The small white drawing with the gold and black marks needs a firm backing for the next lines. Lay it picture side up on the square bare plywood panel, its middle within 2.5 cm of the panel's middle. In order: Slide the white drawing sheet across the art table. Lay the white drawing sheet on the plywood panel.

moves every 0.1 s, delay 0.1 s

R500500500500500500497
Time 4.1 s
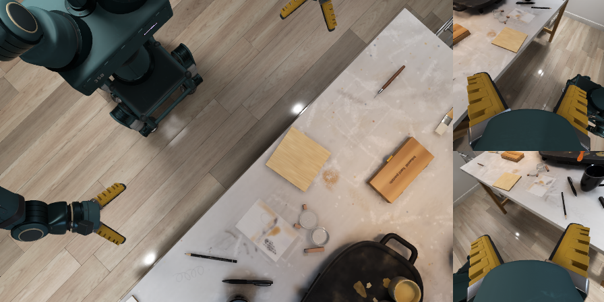C585 R435693230583556503502502400087e368601276 L551694352479557421405507530087e501608407

R504501499500499501500
R509502498499498503485
R519504496497496507500
R530507493496493511474
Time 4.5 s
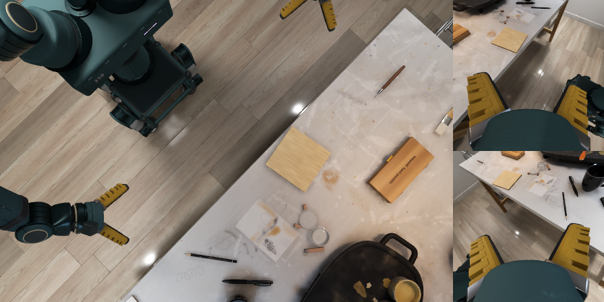C585 R439694229580559504504501400087e371602275 L551694352479557421405507530087e501608407

R540509491494492514500
R543510490492493515463
R544510491490494514500
R545511491488496514479
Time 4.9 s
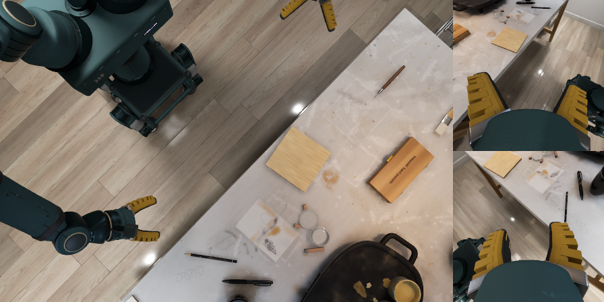C585 R456698225566575505516493402052e387605273 L551694352480557421405507530087e501608407

R545511490486497513500
R547511489485498512487
R546512489484499510500
R545513490483499509486
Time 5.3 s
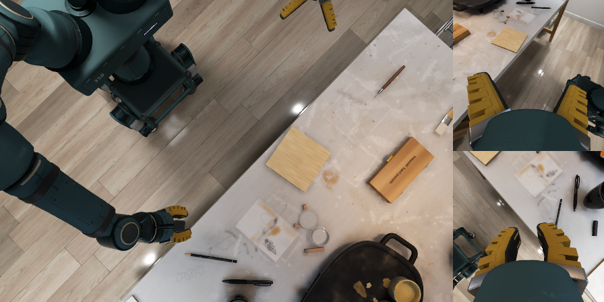C585 R475703221553585491522476405029e407610277 L551694352480557421405507530087e501608407

R543513491482499507500
R543513491481499506489
R541513490481498504500
R542514490481497503493
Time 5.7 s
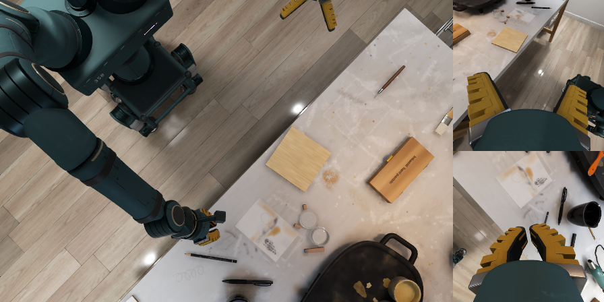C585 R491708218546585473527458413006e421616282 L551694352480557421405507530087e501608407

R541515490481497501500
R541516490481496500500
R540517490481495499500
R539518491482494498500
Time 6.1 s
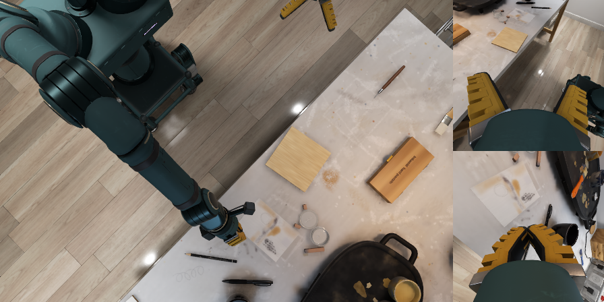C585 R510714213547574453533435431000e439631288 L551694352480557421405507530087e501608407

R537519491483492498500
R536521490484491497500
R533523491485490496500
R531526492486489496500
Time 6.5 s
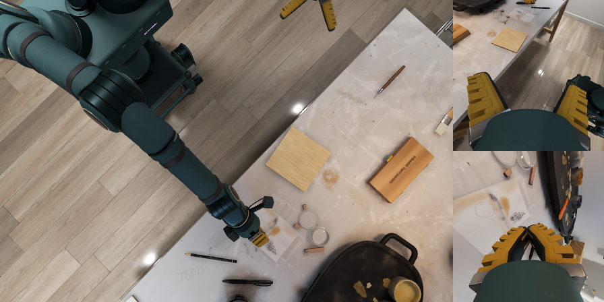C585 R526722210556561444537421452000e445649287 L551694352480557421405507530087e501608407

R524526493489490497500
R516525494493493498500
R508520496496496499500
R503516498
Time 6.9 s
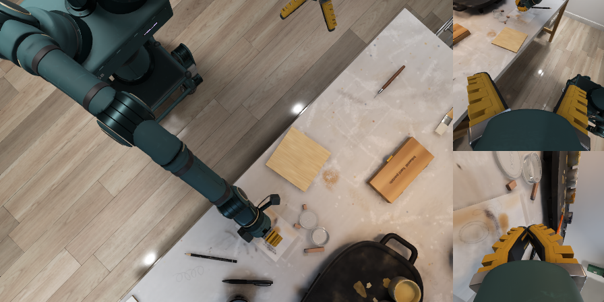C585 R533731208564553444540415465000e445662283 L551694352480557421405507530087e501608407

R501509498
R500504499
hold
hold
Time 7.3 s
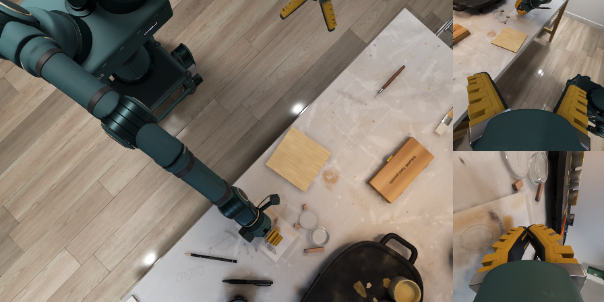C585 R534734208564552444540415466000e445668282 L551694352479557421405507530087e501608407

hold
R500502500
R499504500
R499506501
R499506501
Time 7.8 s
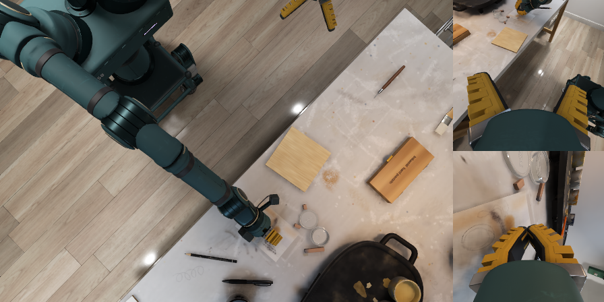C585 R534735208564552444540415466000e445669282 L551694352479557421405507530087e501608407

R500506501
R500506500
R500507500
R499507500
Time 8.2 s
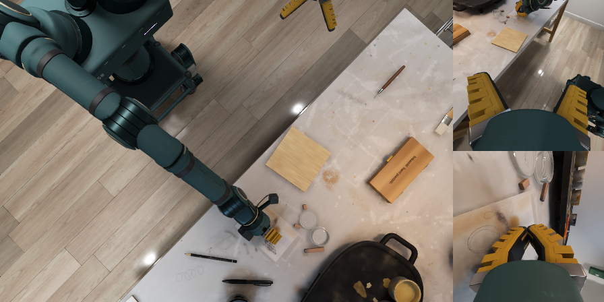C585 R534738208564552444540415466000e445671282 L551694352479557421405507530087e501608407

R500500500
hold
hold
hold
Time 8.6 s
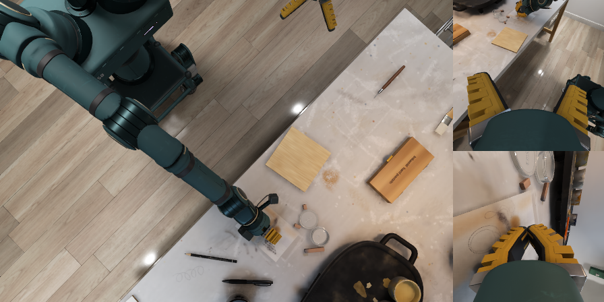C585 R534738208564552444540415466000e445671282 L551694352479557421405507530087e501608407

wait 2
R500502500
R499504500
R495504503
R490504508
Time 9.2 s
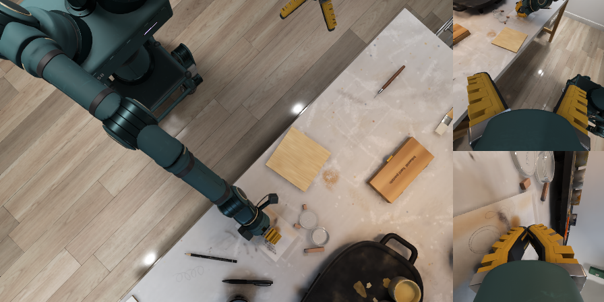C585 R534738208564552444539415466000e445671282 L551694352479557421405507530087e501608407

R482504516
R476504524
R471504529
R471504531
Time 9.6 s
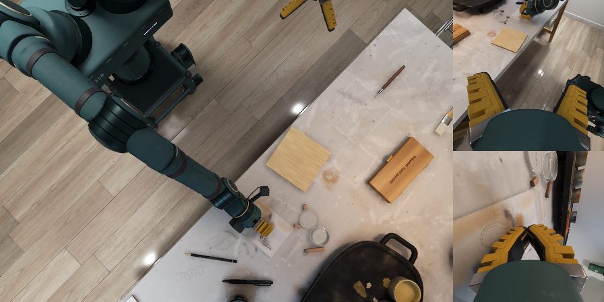C585 R526738215564552444539414466000e442660279 L551694352479557421405507530087e502608407

R470504531
R470504531
R469504530
R470504530e494480502
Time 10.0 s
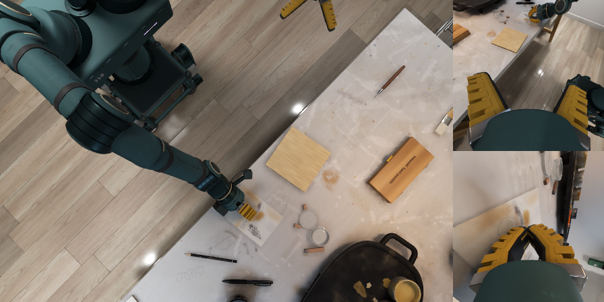C585 R513738228565552444539414466000e437644278 L551694352479557421405507530087e502608407

R472504528e495483503
R476504525e496487502
R482504518e497491501
R488504511e499496501
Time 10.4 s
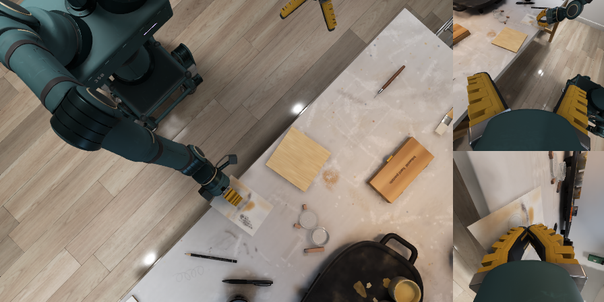C585 R504738237565552444539414466000e435639278 L551694352479557421405507530087e501608407

R494504506e500499501
Re501500501
hold
hold
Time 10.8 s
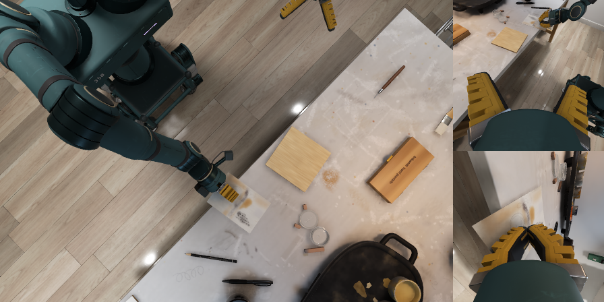C585 R502738239565552444539414466000e435637279 L551694352479557421405507530087e501608407

R497498502500500499500
R494493505499499498510
R487486511495499494500
R479483517492498490524
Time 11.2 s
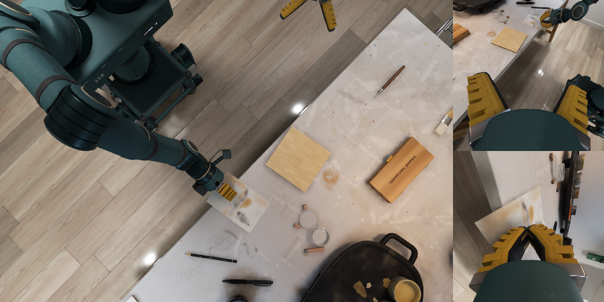C585 R499735241567548443536412469000e433635278 L551694352479557421405507530087e502608407

R472491522490497487500
R471502523489497486525
R474516522489497486500e510533493
R481524517489497486500
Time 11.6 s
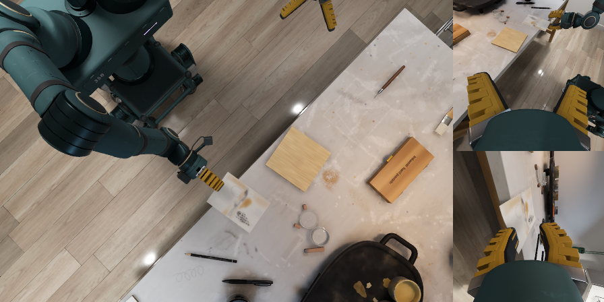C585 R489734249575529440522404482037e431636276 L551694352479557421405507530087e502608407

R496525505490497488500
R509521494492498490500
R515513489495499494500
R514506490
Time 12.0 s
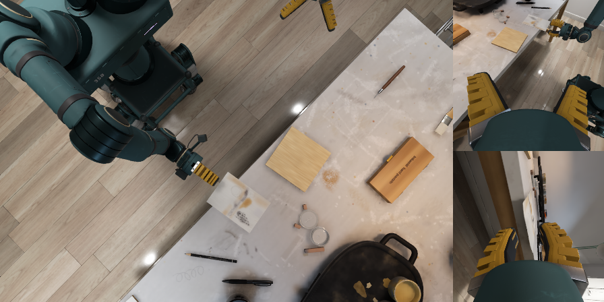C585 R490743250580509441507400495037e437656274 L551694352479557421405507530087e501608407

R510501493
R507501495
hold
R501500499
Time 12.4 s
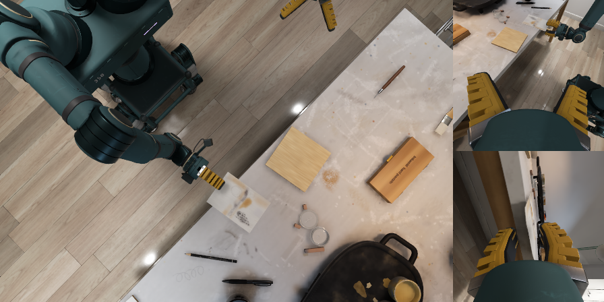C585 R493744247580508441507400495037e437657274 L551694352479557421405507530087e501608407

hold
hold
R500500500500500500462
hold
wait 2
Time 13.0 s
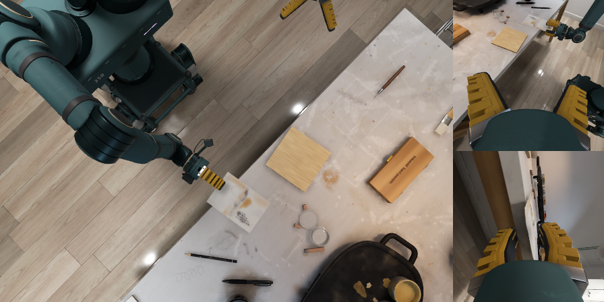C585 R493744247580508441507400495024e437657274 L551694352479557421405507530087e502608407

hold
hold
R500499500
R500495500
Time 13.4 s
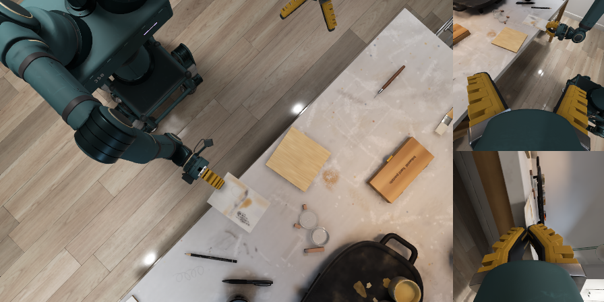C585 R493744247580508441507400495000e437657274 L551694352479557421405507530087e502608407

R501488500
R504476501
R508465503e498467508
R518460508
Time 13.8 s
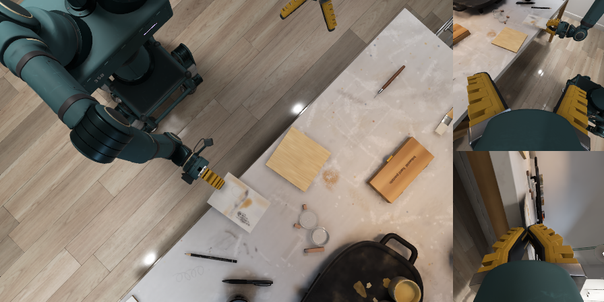C585 R494737247580509441507400495000e436648275 L551694352479557421405507530087e502608407

R528462513
R538469520500499500500
R542478525
R544486530e517496524
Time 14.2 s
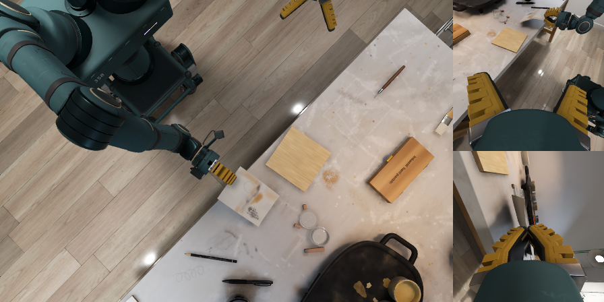C585 R506723254581509441507400495000e438639282 L551694352479557421405507530087e502608407

R544492531e520502526
R544496533
R543498533500499500500
R540500532
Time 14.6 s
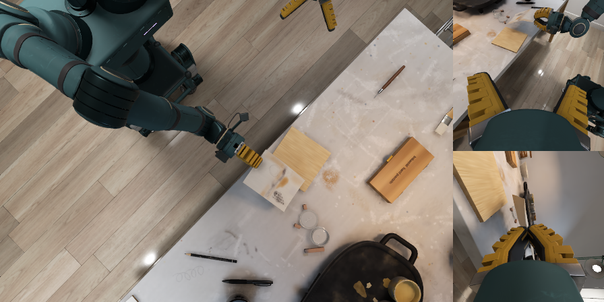C585 R524719267581509442507400495000e446641292 L551694352479557421405507530087e502608407

R536502529
R528504524
R522504519
R515504512
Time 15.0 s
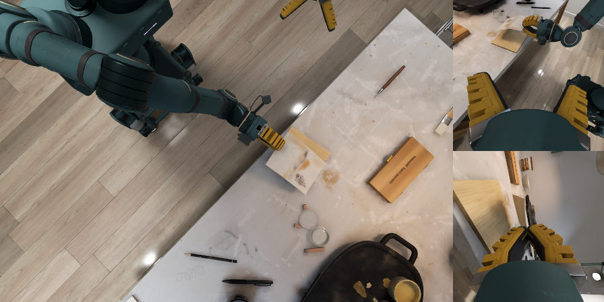C585 R538720278581509442507400495000e452647299 L551694352480557421405507530087e501608407

R509503507
R504502503
hold
hold
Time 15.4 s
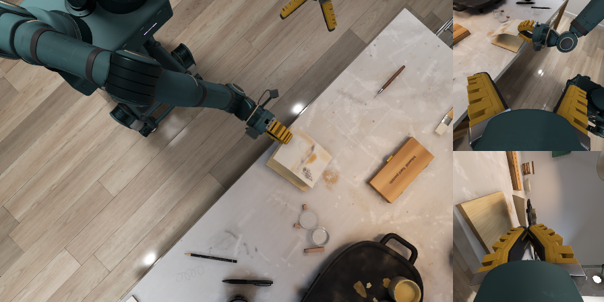C585 R541721280581509442507400495000e453649301 L551694352479557421405507530087e501608407

hold
R500503500501500501500
R500506500502500502500
R500511500503500504500
R500514500504500506500
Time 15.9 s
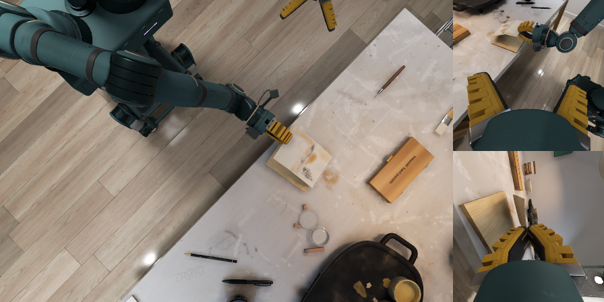C585 R541723280581511442509401493000e453649300 L551694352479557421405507530087e502608407

R500516500505500507500
R500516500505500507500
R500514500504499506500
R500512500503500505500
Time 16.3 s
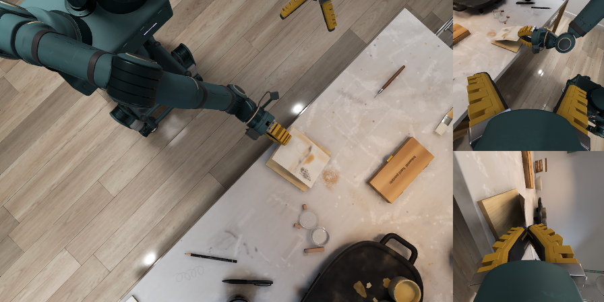C585 R542730280580522444518403487000e453651299 L551694352479557421405507530087e502608407

R499508500502500503500e501501502
R499506500502500502500e501500503
R500503500
hold
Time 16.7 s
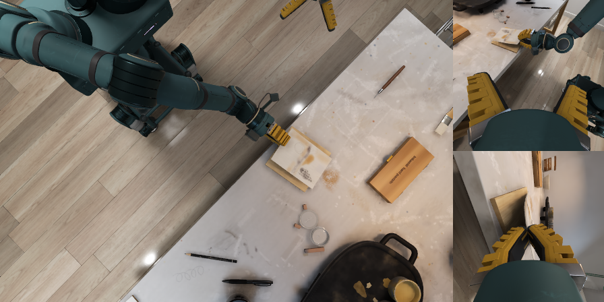C585 R541733280579528445522404484000e453651300 L551694352479557421405507530087e501608407

hold
hold
R500500500500500500510
R500500500500500500509
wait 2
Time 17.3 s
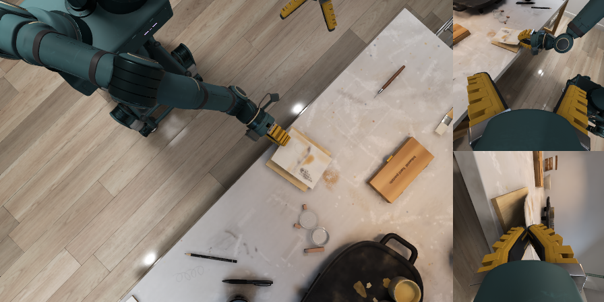C585 R541733280579528445522404484007e453651300 L551694352479557421405507530087e501608407

hold
hold
R499500501
R498500502
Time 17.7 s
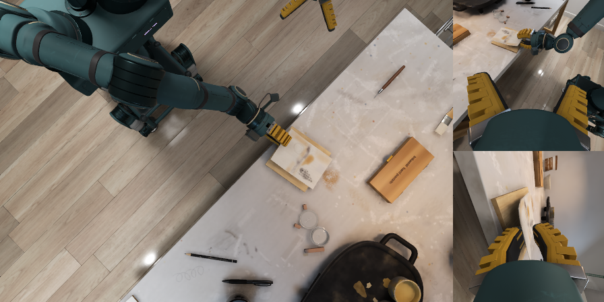C585 R541733280579528445523404484017e453651300 L551694352479557421405507530087e501608407

R496500503
R493500504
R490499507
R487499509
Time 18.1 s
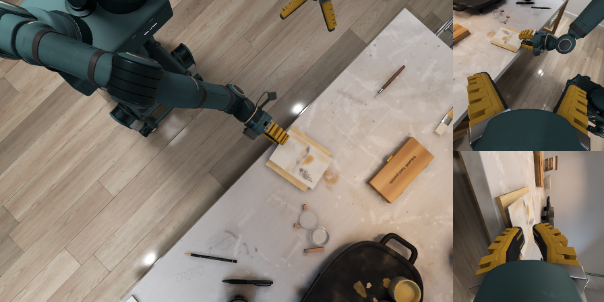C585 R539733282579528445523404484017e453650300 L551694352479557421405507530087e501608407

R485497511
R482496513
R480492514500500500503
R479486514
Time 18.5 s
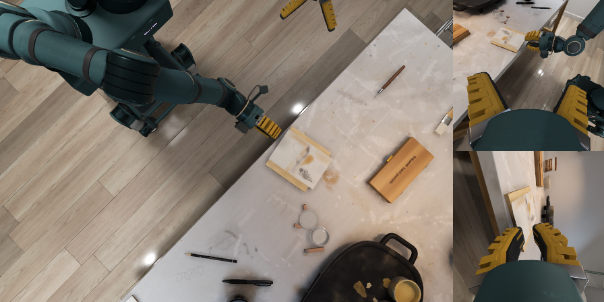C585 R532732287579528445523404484017e452647300 L551694352479557421405507530087e501608407

R481480513500500500522
R486474510
R491471507500500500519
R495472504
